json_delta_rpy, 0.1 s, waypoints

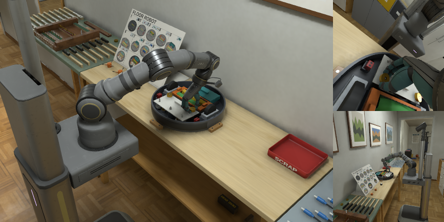R 468 -80 69, 14 -4 -99, -96 25 -15, 21, tips 12 21 105, 21 55 105, 5 53 106. Base. Camera -392 -913 922, 53 61 -59, 76 -65 1

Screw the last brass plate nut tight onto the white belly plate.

{"arm": {"position": {"x": 0.1, "y": -0.8, "z": 0.4}, "rotation": {"roll": 0.0, "pitch": 0.0, "yaw": -17.6}, "grip": 0.23, "thumb": {"thumb_x": 0.9, "thumb_y": 4.5, "thumb_z": -1.1}, "index": {"index_x": -0.6, "index_y": -2.7, "index_z": -0.2}, "middle": {"middle_x": 0.0, "middle_y": -0.5, "middle_z": -0.9}}, "base": {"forward": 0.3, "left": 0.0, "turn_left": 0.0}}
